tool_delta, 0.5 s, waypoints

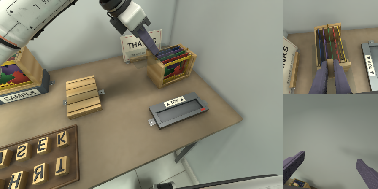R -11 -223 459, -72 37 58, 69 36 63, 128. L 38 232 394, 52 81 26, 45 -1 -89, 15. Camera 386, 0 77 64, 100 0 0

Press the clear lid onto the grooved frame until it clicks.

R500500500500500500500 L569506551502501498485
